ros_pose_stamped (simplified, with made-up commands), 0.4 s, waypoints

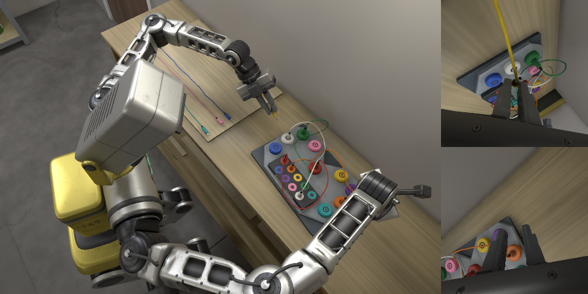R 635 -293 162, 51 7 -86, -16 -97 -17, 23. L 519 95 119, 36 -57 -74, 79 -24 57, 11. Base. Camera 157 -435 928, 17 48 -86, 94 -35 -1
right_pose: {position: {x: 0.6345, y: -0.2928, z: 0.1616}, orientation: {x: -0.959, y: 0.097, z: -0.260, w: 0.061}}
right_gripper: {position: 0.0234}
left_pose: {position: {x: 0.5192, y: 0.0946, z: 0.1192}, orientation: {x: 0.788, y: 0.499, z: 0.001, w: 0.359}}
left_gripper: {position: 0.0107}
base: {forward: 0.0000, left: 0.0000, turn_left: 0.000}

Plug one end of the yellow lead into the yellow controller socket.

right_pose: {position: {x: 0.6428, y: -0.3005, z: 0.1683}, orientation: {x: -0.958, y: 0.098, z: -0.261, w: 0.061}}
left_pose: {position: {x: 0.4853, y: 0.0002, z: 0.1462}, orientation: {x: 0.893, y: 0.335, z: 0.092, w: 0.286}}
left_gripper: {position: 0.0000}
base: {forward: 0.0000, left: 0.0000, turn_left: -0.001}
